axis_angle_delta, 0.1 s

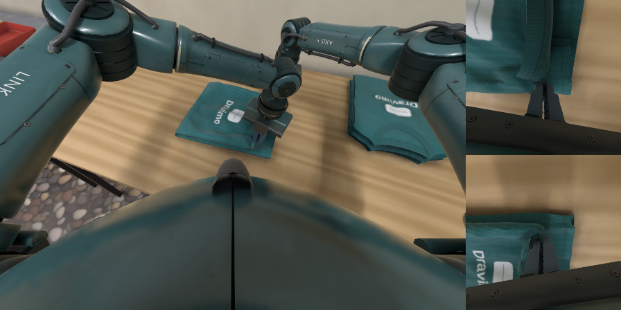R 621 -144 854, 3 10 -99, -17 -98 -10, 3. L 426 -77 856, 4 10 -99, -50 -86 -11, 5. Base. Head 0 57. Camera 99 0 1278, 54 0 -84, 0 -100 0

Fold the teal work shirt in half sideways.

right position: -0.1 -0.6 -0.4; rotation: 0.94 -0.34 0.00 5.9; gripper: 0.0
left position: -0.1 -0.5 -0.4; rotation: 0.92 -0.37 -0.09 5.4; gripper: 0.4
base: 0.0 0.0 0.0
head: 0.0 -0.1
